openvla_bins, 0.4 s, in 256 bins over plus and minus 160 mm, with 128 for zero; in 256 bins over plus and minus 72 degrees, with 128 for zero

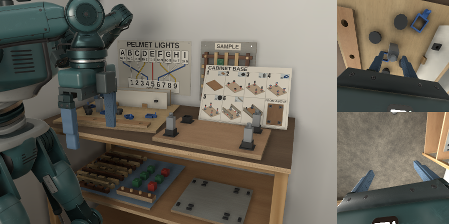R -141 35 548, 0 96 29, 36 -27 89, 110. L -377 -88 1565, 0 96 28, 35 -26 90, 48. Base. Camera 462, 0 -96 -29

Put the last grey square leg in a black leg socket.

128 128 128 128 128 128 255 128 149 134 128 128 128 112 128 128 128
